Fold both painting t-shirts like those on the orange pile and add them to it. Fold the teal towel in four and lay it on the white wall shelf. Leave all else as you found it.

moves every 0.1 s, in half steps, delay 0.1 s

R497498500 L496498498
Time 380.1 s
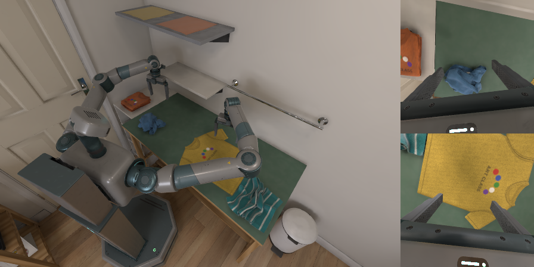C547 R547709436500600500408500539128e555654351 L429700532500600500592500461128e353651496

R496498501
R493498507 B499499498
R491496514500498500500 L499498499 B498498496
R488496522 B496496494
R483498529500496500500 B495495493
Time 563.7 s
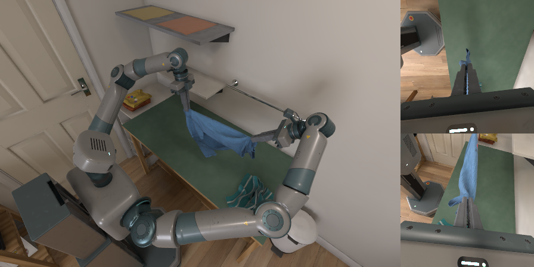C547 R565649381441570540556500583004e562646296 L489650432511599492555500583005e406618456

hold
hold
hold
hold
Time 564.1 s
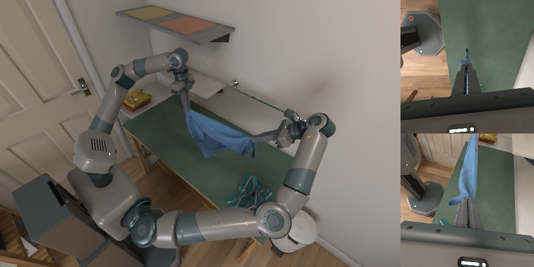C547 R565649382441571539556500583004e562645296 L489650433511599492555500583005e405618456

hold
hold
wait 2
R475502493 L472502490
R453506483500498500500 L447506480501498501500
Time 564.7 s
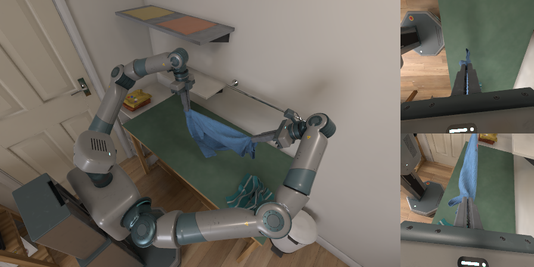C547 R565649382441571540556500583004e562646295 L489650433511599492555500583005e405618456

R436508477 L428508471
R432508472500496500500 L424508469503498503500
R433510474 L424508469503498503500
R435512475 L425510471501498504500
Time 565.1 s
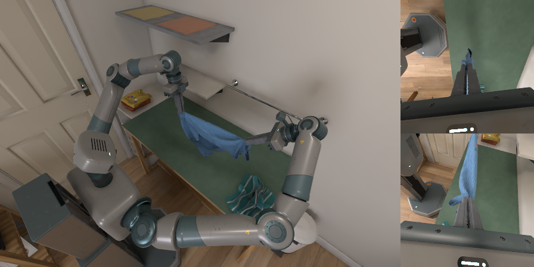C547 R555651378441571539554499584004e562649287 L478652428511599494554499584005e396617459

R435512475499496501500 L425510471501498504500
R435510475 L425510471e451496509
R435510475 L425510471500496503500
R435510475500498500500e496506466 L425510471500496503500
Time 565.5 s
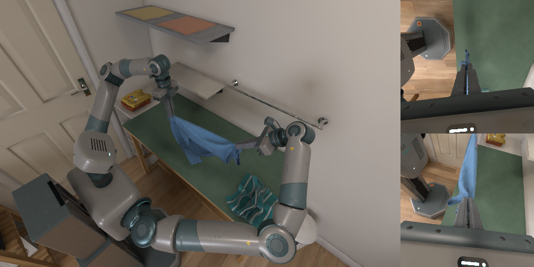C547 R544653374440571537553500585004e562652280 L465654423509599495553499585005e386617461

R438518476500496500500 L429518470
R445526477 L436526471500498503500
R447532477 L442532472
R449534479499498501500 L443534473500498500500
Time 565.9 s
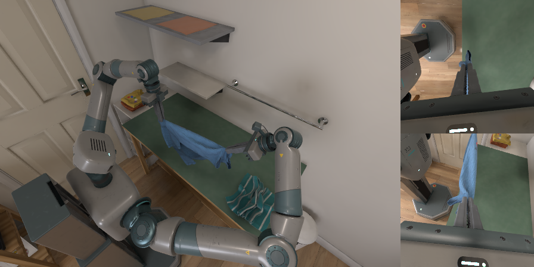C547 R534657370440571536551500586004e561654273 L454658418508600496551500586005e379617463

R449532479500496500500 L442534472500496500500
R447532477 L441534470e460504506
R449532479500496500500 L441534470e463504504
R451536479 L446534473499498501500
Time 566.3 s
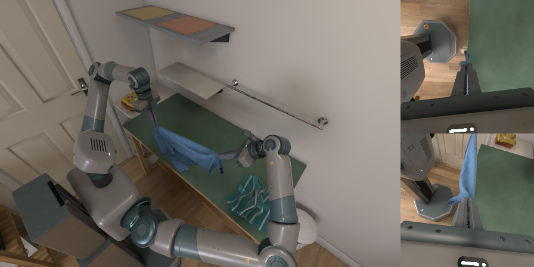C547 R525663366439571535550500587004e561657268 L445664413508600496550499587005e372618464

R467542490 L461542484
R480548502 L479548498
R492554510 L491554511
R496556514 L496556514
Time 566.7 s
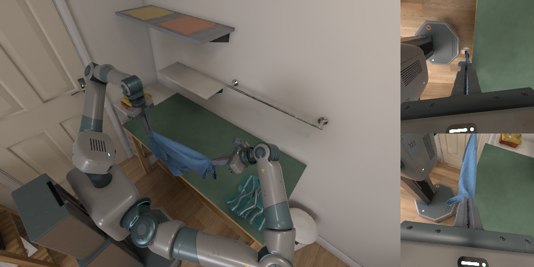C547 R520671365438571535549500587004e561661265 L439672410508600496549500587005e369621466

R498556513e501514499 L496556514
R499552514 L496554514
R507550523497502500500 L506550524e499530517
R519546536494506503500 L517546536
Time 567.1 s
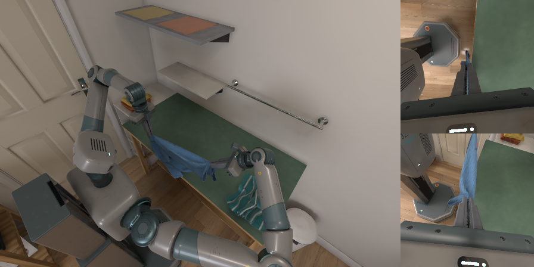C547 R520681367438571535549500587004e561664265 L439682413508600496549500587005e368627469

R526544547493508504500 L526544547499500501500
R529542550493508504500 L529542550
R530542548494508503500 L529542550
R529540547494510503500 L527540548497500500500
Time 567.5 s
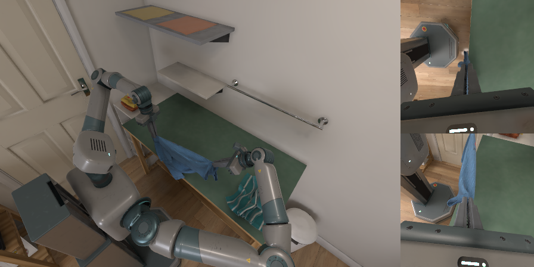C547 R525689375438570534552505585004e563666272 L444690421507600494549502587005e370633473

R529540547494510503500 L529540547
R530540548491510502500 L529542547e509536516
R530540548491508502500 L529542550500500500500e511530512
R530542548491510502500 L529542550
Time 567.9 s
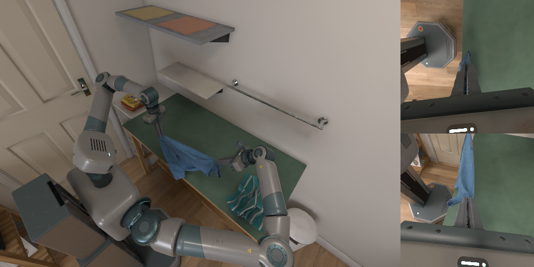C547 R530696384438571534556510582004e565667279 L449697429506600493549503587005e371640476

R530542548491510502500e507504550 L530542551499500501500
R531542550491512502500e506502548 L531544550
R534544553489514502500 L533544551
R533544554489514502500 L531544553500500500500
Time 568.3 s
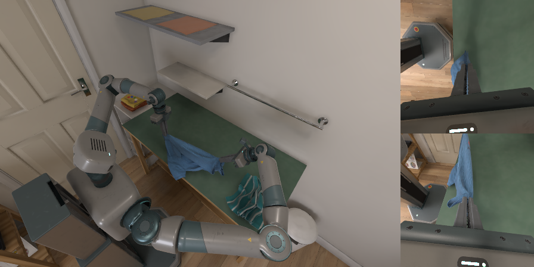C547 R536704392438571534561515578004e566668287 L455705438505600492549505587005e374646478

R534544553489514502500 L533544554
R533544551489514502500 L531544553497500500500
R533544551487514501500 L534544553
R533544551487514501500 L533544551
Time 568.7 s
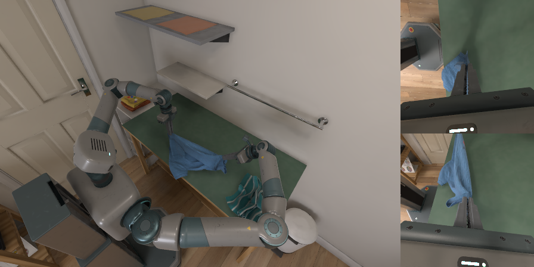C547 R542712402440572534566522572004e567670297 L461713447505599491549506587005e377652480

R534544553487512501500 L534544553500500500500e524526505
R531540550490512501500 L530542548
R521528535493508501500 L521528535500500500500
hold
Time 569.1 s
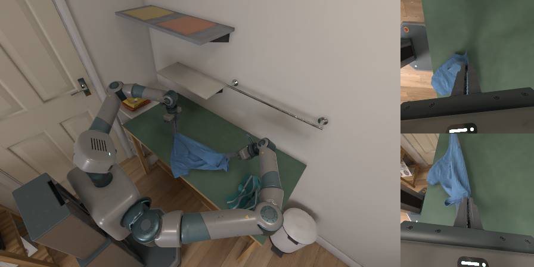C547 R548720411441574532571528565004e567672307 L467720456504599490549507587005e381656480

R503502503
L499496499
hold
hold
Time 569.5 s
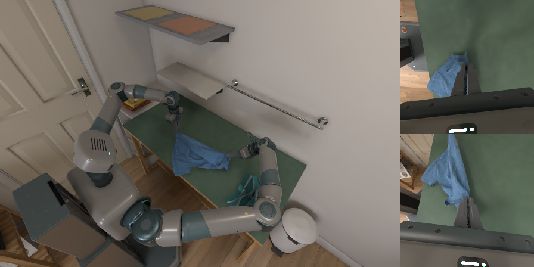C547 R549721412441574533571528564004e567672307 L467722458504599490549507587005e381657480

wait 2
L499498499
hold
R500498497
L499498499
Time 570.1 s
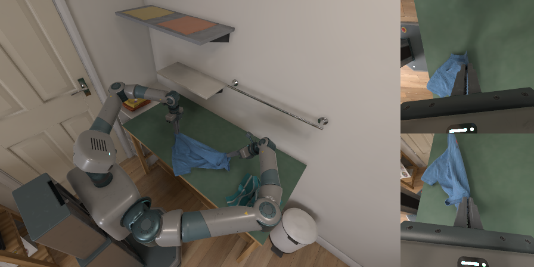C547 R549721412441574532571528564004e567672307 L468722458504599490549507587005e381657480

hold
hold
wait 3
R505508509496504501500 L505508509
R513522520493508501500 L512518519499500501500
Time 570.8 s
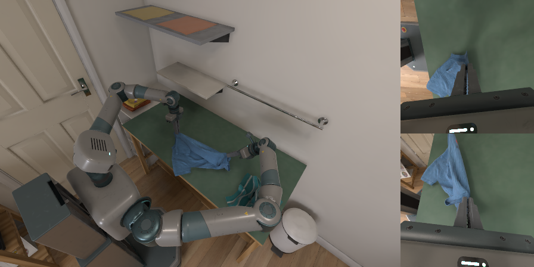C547 R550721412441574532572529564004e567672308 L468722458504599490549507587005e381657480

R518532529491510502500 L517526528
R521536532491512502500 L520528531
R520534531491512502500 L520528528500498500500
R520532531491512502500 L518526526
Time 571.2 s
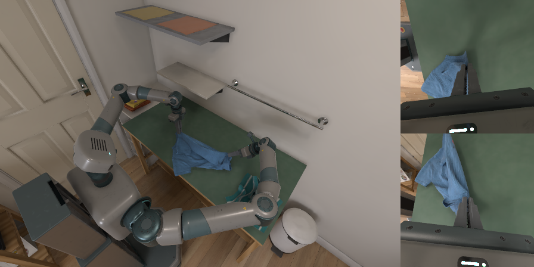C547 R553727417442575532575534557004e566675314 L472727463504599489549508587005e384660481

R521532529491510502500e490512552 L518526526500498500500
R521532529491510502500e489508553 L518526529
R523530531490512501500 L520526531499500501500
R522528534489512502500 L520528531
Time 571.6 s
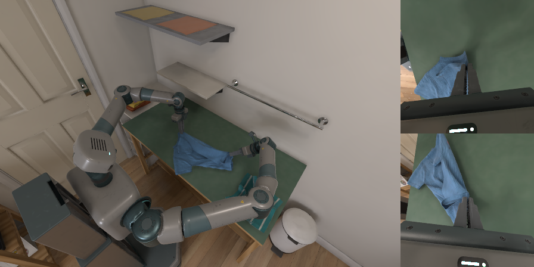C547 R557734423442575531577538551004e564676322 L475732468503599488548509587005e388663481

R524524535489514502500 L521526529499498501500
R524524535487514504500 L521528529
R524522535489514502500 L523526531
R524522535487514504500 L521526529499498499500
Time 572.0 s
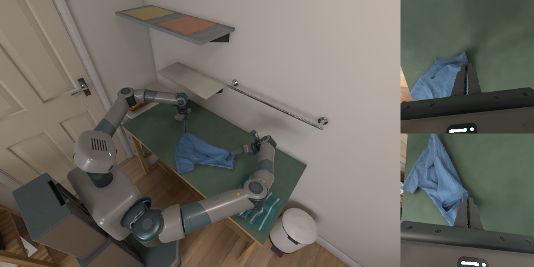C547 R562738429443576530580543542004e561679333 L479737473502599487547510587005e392667480

R524520535487516504500 L523526531
R527518535486518505500 L523526531e533512495
R525514534486518505500 L523524531e534510493
R523512531487518506500 L520520528e532512493
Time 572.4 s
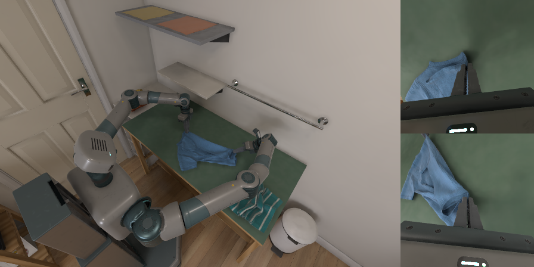C547 R567741436443577530582549530004e555681346 L484741479503599486547511588005e397669480

R514510522488514505500 L514516522500498500500
R506504513
R498498504497504500500 L504502504
L500498500503500500500
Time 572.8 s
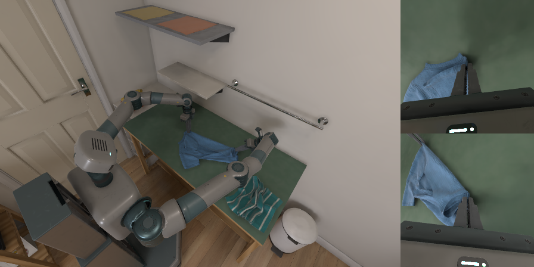C547 R569743439443577529582552522004e548684357 L486744482503599486546511588005e399670479

hold
hold
hold
hold
R495498494
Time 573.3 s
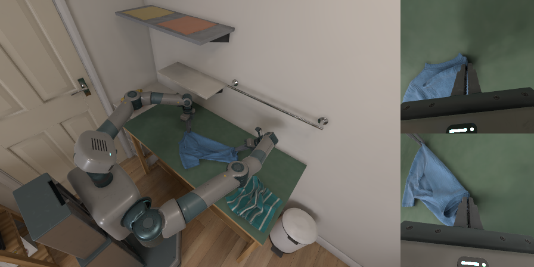C547 R569743439443577530582552522004e549684357 L486744482503599487546510588005e399670479

L499496499500500500505
hold
L500496500500500500508
R496498496499500501500
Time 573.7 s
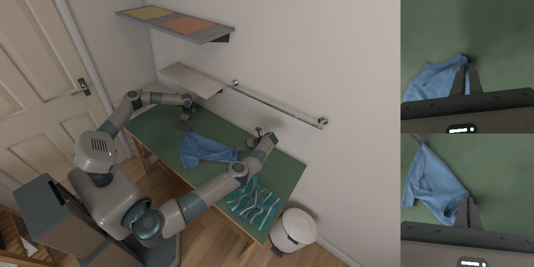C547 R569743439443577530582552522004e549684356 L486744482503599487546510588017e399670479

L501498501500500500508
hold
L499486499503500497500
L496462490507502496500
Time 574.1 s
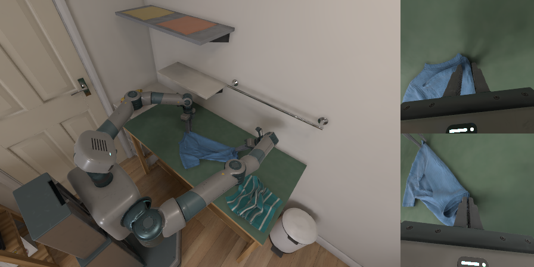C547 R569743439443577529582553522004e547685360 L486743482503599487546510588025e400670479

L495436486512504492500
R492496494 L494426481515504492500
L501432477513510491500
L517454468510520491500
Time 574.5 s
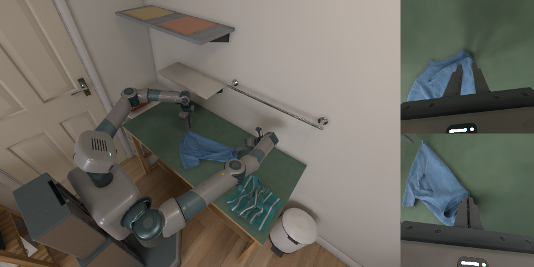C547 R569743439443577529582553522004e547685360 L486732480507600495549501587025e395663479

L532476461506530492496
L541488455505536493500
L542492454505538493500
L541492453505540493500
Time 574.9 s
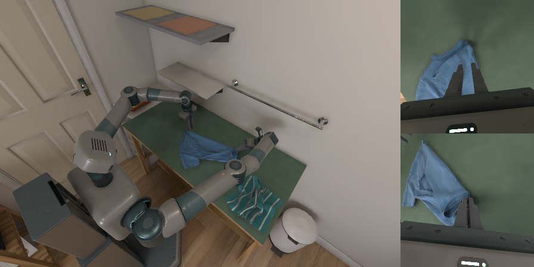C547 R569743439443577529582553522004e547685360 L492729473511599496565496576021e399662478

L541492453505538490497
L541490453503538492500
L541490453503538492500
L541490455503538492500
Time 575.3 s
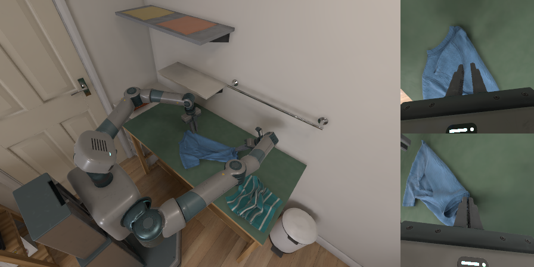C547 R569743439443577529582553522004e547685359 L499728465515599496580490559018e404663476

L542492454505538490496
L541492453505538490500e535500488
L541492453505538490500
L541490453503538492500
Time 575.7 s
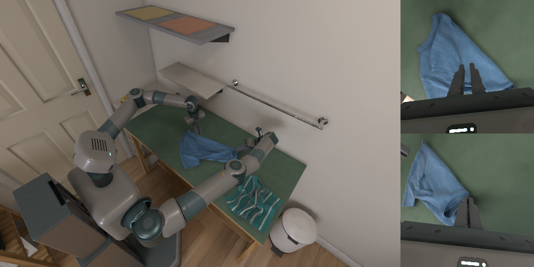C547 R569743439443577529582553522004e547684360 L507727457519598495591485539014e410662474

L539490454505538493496
L541490453505538493500
L541490453505538490500
L541490453505538490500
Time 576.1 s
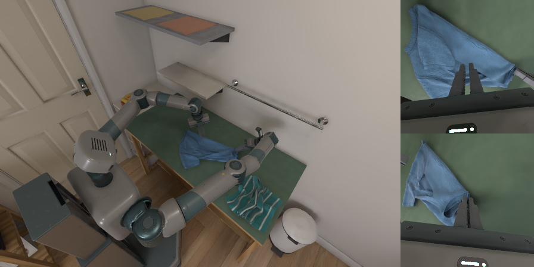C547 R569743439443577529582553522004e547684360 L514725449522597493597480516010e416663472

L533492459503532492500
L520494474
L506496489500508497503
L500498497
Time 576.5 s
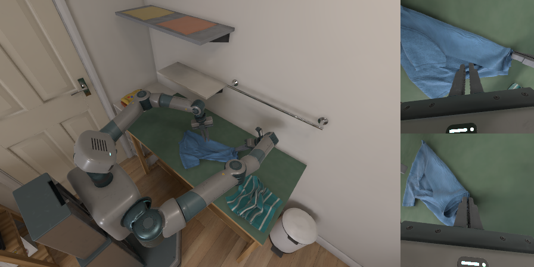C547 R569743439443577529582553522004e547684360 L519725444524597491597476502013e419664470

L497498500500500500496
hold
hold
L499498499
hold
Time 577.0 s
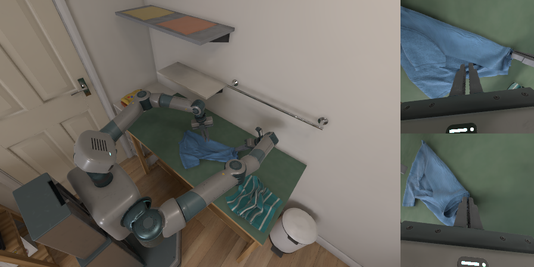C547 R569743439443577529582553522004e547684360 L519725444524597491597476502009e420664470

hold
L512496484502514496503
L527494470505526493503
L542500462508534490496
L548508467511536488500
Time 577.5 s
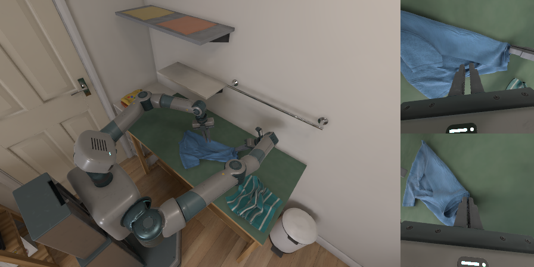C547 R569743439443577529582553522004e547684360 L522724440526596490596474490010e423664468

L553514469512538486500
L552516472512538484500
L552516472512536484500
L552516472512536484500
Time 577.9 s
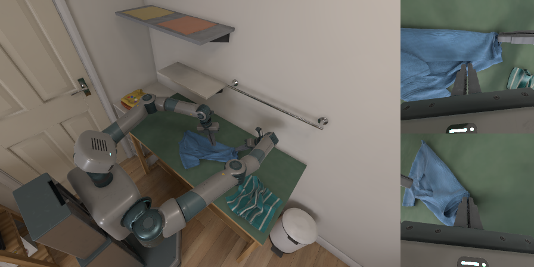C547 R569743439443577529582553522004e547684360 L532727435531594490589467467005e429668465

L554514470514536485500
L555514472514536485504
L552516472512536484504
L552516472512538484500
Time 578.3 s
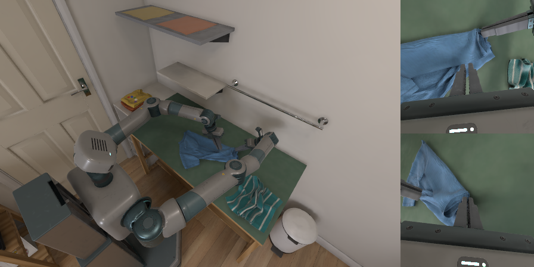C547 R569743439443577529582553522004e547684360 L542730430537592490576463446008e435671461

L552516472514538482500
L552514472514536482492
L552514472512536484500
L552514472514536485500
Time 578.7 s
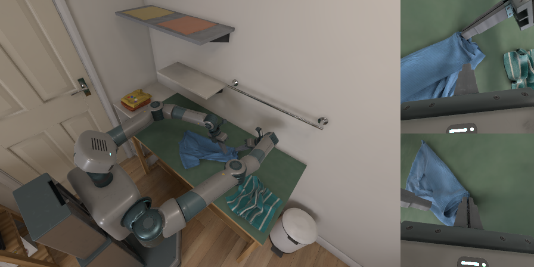C547 R569743439443577529582553522004e547684360 L551733425543589488558462428000e440675458

L554516470514536485500
L551516470512536484500
L551514470512536484500
L548514473512534484500
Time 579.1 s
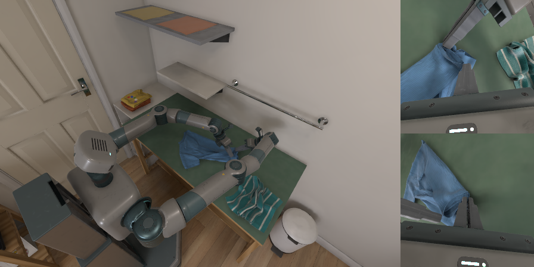C547 R569743439443577529582553522004e547684360 L561736420548586484537463415000e446680453

L534518480509524489500
L516518491
L503520497
L497520500
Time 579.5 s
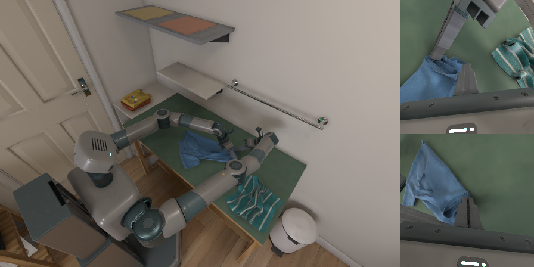C547 R569743439443577529582553522004e547684360 L566740418550585482526466410000e448683450

L496522498
L497522500
L497522500
L497520500
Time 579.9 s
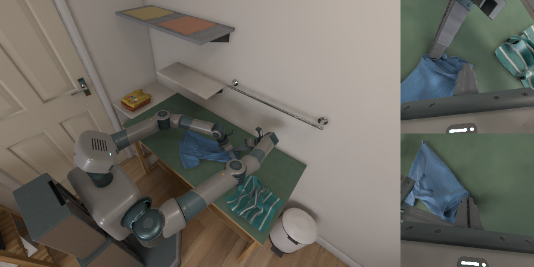C547 R569743439443577529582553522004e547684360 L566744418550585482526466410000e448686450

hold
hold
hold
hold
L488504489
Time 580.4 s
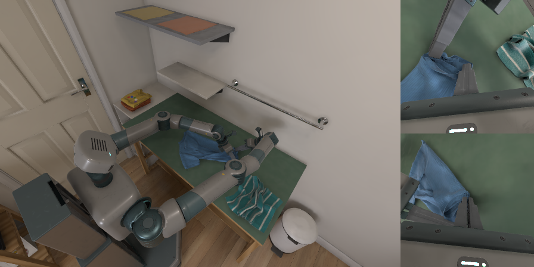C547 R569743439443577529582553522004e547684360 L566745418550584482526465410000e448686450

L480504478
L473504470
L472504466
L471504465
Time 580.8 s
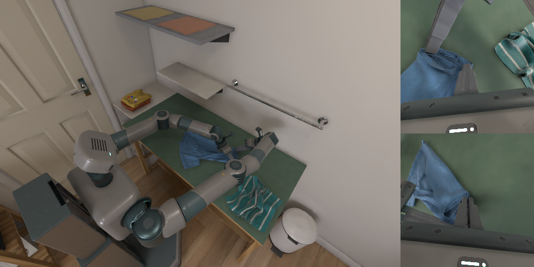C547 R569743439443577529582553522004e547684360 L562745414551584483526466410000e447686451

L471504465
L471504465e493494507
L471504465
L471504465
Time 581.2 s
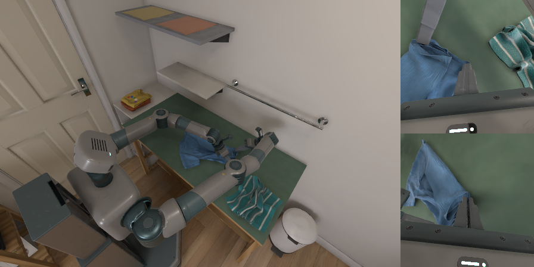C547 R569743439442577529582553522004e547684360 L558745409551584483526466410000e445684453

L471504465
L479504473
hold
hold
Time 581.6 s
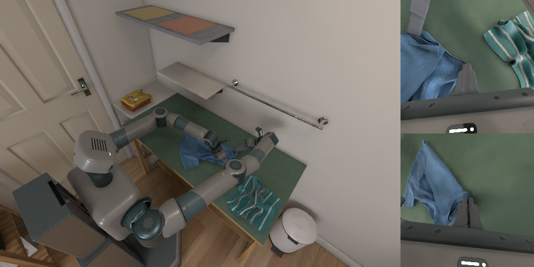C547 R569743439443577529582553522003e547684360 L555745405551584483526466410000e444683454

hold
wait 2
L487504485
L479504476
L471504467
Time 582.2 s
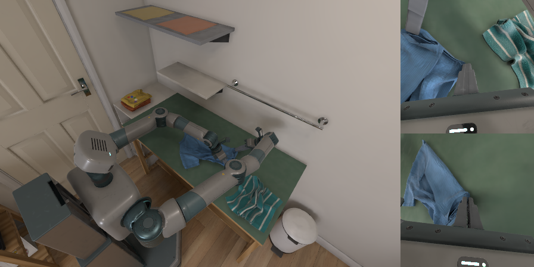C547 R569743439443577529582553522004e547684360 L554745404551584483526466410000e444683454

L471504465
L472500466
L471502465
L469502466
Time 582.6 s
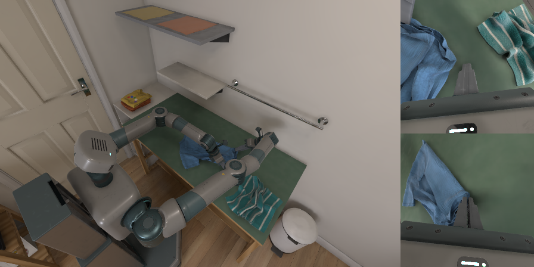C547 R569743439443577529582553522003e547684360 L550746398551584483526466410000e443683455

L472502469
L479502476499502501500
hold
hold
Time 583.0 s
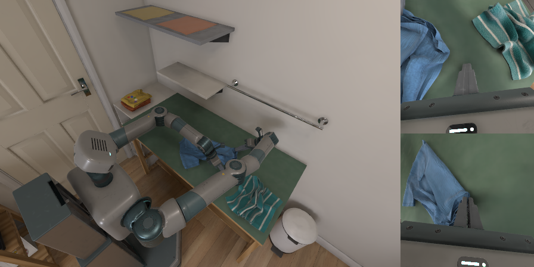C547 R569743439443577529582553522003e547684360 L546746394551584483526466410000e443682455

hold
L491492505508508503510
L488482514518514505517
L484476530527518506500
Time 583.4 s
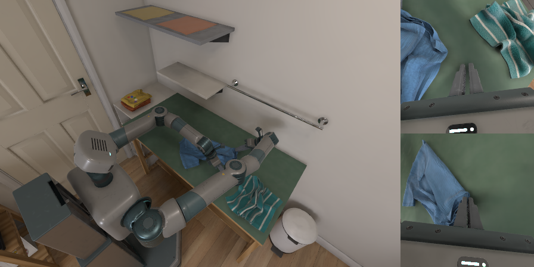C547 R569743439443577529582553522003e547684360 L546745395549586485523470407017e444680455

L486468532527520506509
L487466530529520506500
L488468532528520507506
L494472538524518508500
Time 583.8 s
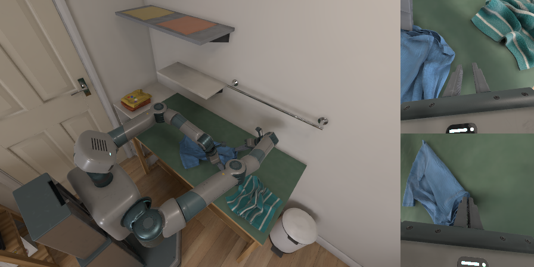C547 R569743439443577529582553522003e547684360 L544740400545589494512487402032e444671453

L499478547517518509507
L504482553512518511500
L506484557509518510507
L507482556509518510500
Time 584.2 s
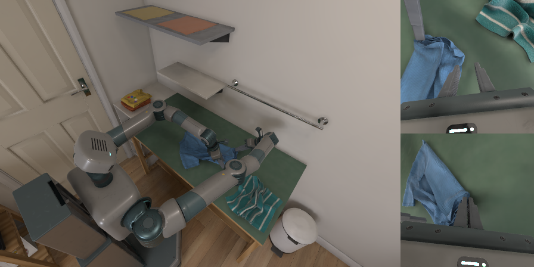C547 R569743439443577529582553522003e547684360 L544737409539592497502496400046e444668453

L506484551509516510500
L504488537
hold
L497496506501502501500
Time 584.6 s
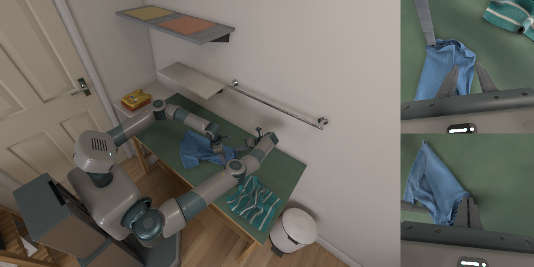C547 R569743439443577529582553522003e547684360 L546735416534594498495500400046e445667452

hold
hold
hold
L494508503500504503497
L490520504501510507500
